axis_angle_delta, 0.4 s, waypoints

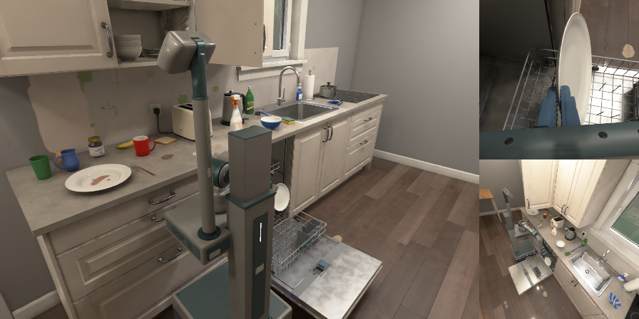R 309 -648 515, 21 -66 -72, -95 -31 1, 4. Base. Camera -805 620 1508, 69 -60 -40, -66 -75 -1

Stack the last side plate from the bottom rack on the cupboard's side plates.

position: -5.0 6.3 11.5; rotation: 0.01 0.65 0.76 19.5; gripper: 0.0
base: 0.0 0.0 0.0
